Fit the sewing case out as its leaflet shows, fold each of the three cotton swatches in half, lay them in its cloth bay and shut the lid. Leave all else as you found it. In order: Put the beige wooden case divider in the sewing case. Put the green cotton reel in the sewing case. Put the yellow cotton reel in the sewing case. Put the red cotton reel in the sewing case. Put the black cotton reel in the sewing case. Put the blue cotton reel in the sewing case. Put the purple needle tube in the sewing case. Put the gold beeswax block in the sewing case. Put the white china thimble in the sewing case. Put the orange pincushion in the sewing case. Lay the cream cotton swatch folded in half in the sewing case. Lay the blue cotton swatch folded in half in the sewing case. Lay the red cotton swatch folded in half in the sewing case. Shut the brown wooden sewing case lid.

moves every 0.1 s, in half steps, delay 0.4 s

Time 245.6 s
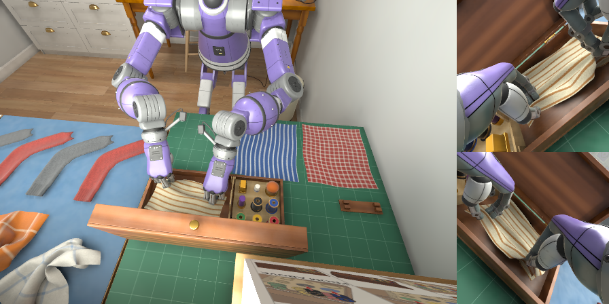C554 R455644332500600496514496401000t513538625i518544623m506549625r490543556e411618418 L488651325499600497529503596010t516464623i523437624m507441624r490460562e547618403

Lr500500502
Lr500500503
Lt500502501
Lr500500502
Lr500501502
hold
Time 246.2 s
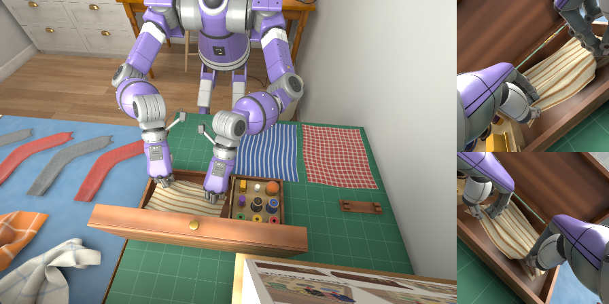C554 R455644332500600496514496401000t513538625i518544623m506549625r490543556e411618418 L488651325499600497529503596010t515465623i523438625m507441625r490459560e547618403

hold
Lr500500501
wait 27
Lt500499500i500501500m500501500
Lt500493498i500504499m499505499r500500499
Lt501486495i499508498m499508497r500500497
Lt502483493i499510497m499509496
Lm500507497r500500497
Lt501488495r500500497
hold
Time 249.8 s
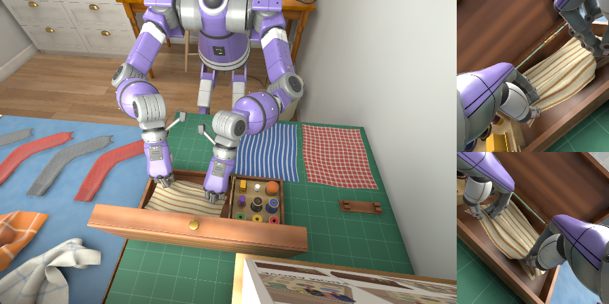C554 R455644332500600496514496401000t513538625i518544623m506549625r490543556e411618418 L488651325499600497529503596004t515462623i523440625m506444624r490460564e547618403

Lt500488496i499507498r500499497
Lm499506497
Lm499507497r500499498
Lt500487495i499508497r500499498
Lm500507497
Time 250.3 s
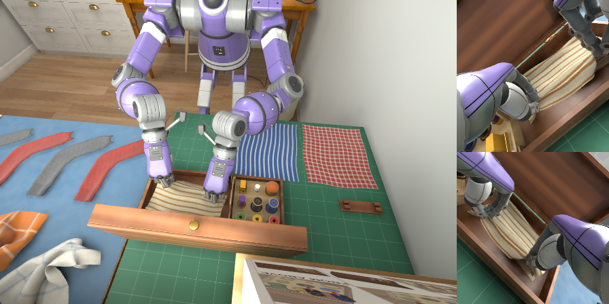C554 R455644332500600496514496401000t513538625i518544623m506549625r490543556e411618418 L488651325499600497529503596000t517457621i523443624m506447624r490460559e547618403

Lr500499499
Li498509497
R499494498 L501496502t500487494m500507496
R499488498 L501488502
R500482496 L501474502
R500478496 L499466503r499499500
R500474496497500499500 L499462503
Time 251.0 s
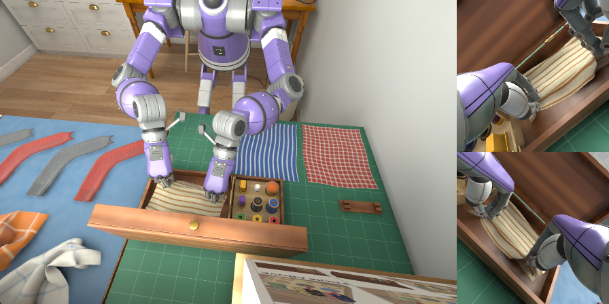C554 R455644332500600496514496401000t513538625i518544623m506549625r490543556e411618418 L488651325499600497529503596000t517457622i524444625m506448624r490458556e547618403

R498474497 L499462503
R498474497497502499500 L499462503498500501500
R499474498494502499500 L502464503497502502500
R499474498493500500500 L502462503492502503500
R497476499493500500500 L502464503492502503500
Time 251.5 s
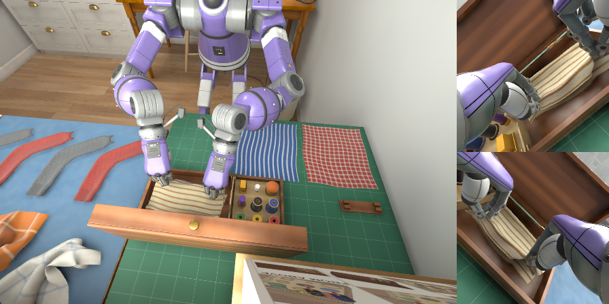C554 R455639331500600495514495401000t513539625i518544623m506549625r490543556e411615417 L488643325500600497528503596000t517457622i524444625m506448624r489457556e547614401

R497478499492500498500 L501468502492502503500
R497480499 L501470502491504504500
R498484501494500499500 L502476503492504503500e514492500
R500488500 L502484503494502502500
R500494500497500499500
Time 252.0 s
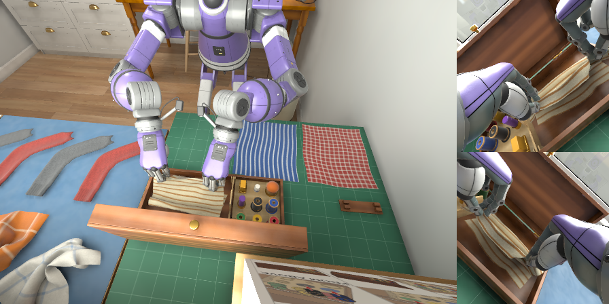C554 R454632331501599490513490401000t513538625i518544623m506549625r490543556e410614417 L489634326497600492530508595000t517457622i524444625m506448624r489457556e550612401

L500500500
hold
hold
hold
hold
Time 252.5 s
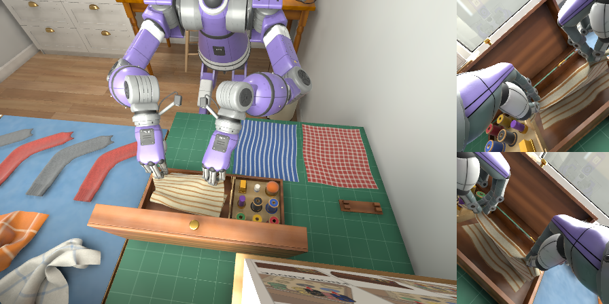C554 R454629331502599486513486402000t513538625i518544623m506549625r490543556e409613418 L489629326496599487531514594000t517457622i524444625m506448624r489457556e552612402

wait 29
Rt505530487
hold
hold
R498488497 L499488498
R495476496497500499500e495484496 L500474496498502501500
R495462496496502500500e494478494 L498460494496502500500
R495454496494502499500 L498452494494502502500
R495448496494502499500 L498450497
R494446499 L499446498497502502500
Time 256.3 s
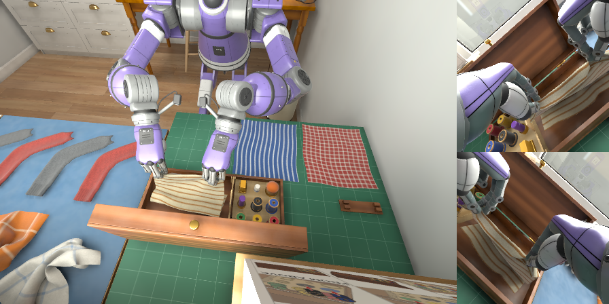C554 R454627330502599485513485402000t513538625i518545623m506549625r490543556e409612417 L489627326495599487532514594000t517457622i524444625m506448624r489457556e552610401

R496448500496500500500 L498446501497500502500
R497450502496500500500 L498448504496500500500
R495450508 L497450507496500500500
R498448511497500499500 L499448510496500500500
R498450516497500499500 L501450516497500502500
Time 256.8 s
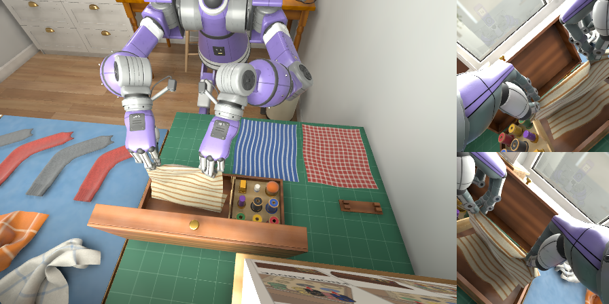C554 R452614329502598481512481403000t513538625i518545623m506549625r490543556e408606415 L488613325494598483532518593000t518457622i524444625m506448624r489457556e551605399

R500450519497500499500 L501450521e508474497
R500452522497500499500 L502454522498500501500
R501454523496500500500 L504454524497500499500
R502460525 L505460526498500501500
R503466527 L505464526498500501500
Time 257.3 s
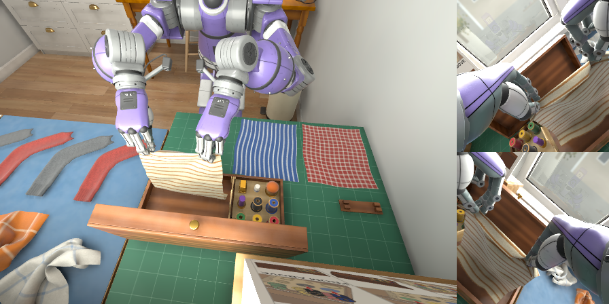C554 R452600332503598478511478403000t513538625i518545623m506549625r490543556e408600414 L488600328493598480532522592000t518457622i524444625m506448624r489457556e551599398

R502476522500500500500 L504476521
R501482516e492488503 L503482515
R500490507 L500492507500500500500
hold
R500502500500500500500
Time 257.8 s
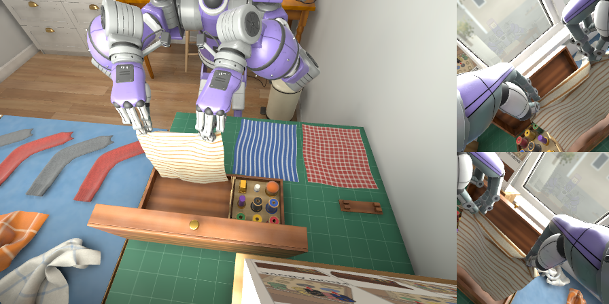C554 R453591339502597476511476404000t513538625i518545623m506549625r490543556e406597415 L489591335492597478532524592000t518457622i524444625m506448624r489457556e552595398

hold
hold
hold
hold
hold
